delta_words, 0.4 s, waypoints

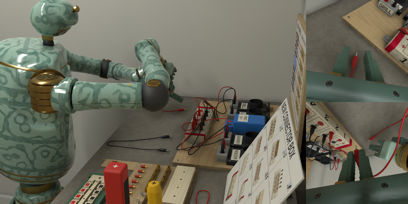R 52 463 1420, 39 81 43, -85 14 51, 9. L 94 565 1576, 77 58 26, 32 0 -95, 28. Base. Camera 625, -1 34 94, 100 3 0

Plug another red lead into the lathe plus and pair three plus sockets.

R left 2 up 8 near 9 tipaway 4 cw 6 tipleft 6 close 9 L left 6 down 5 near 5 ccw 1 B500500500
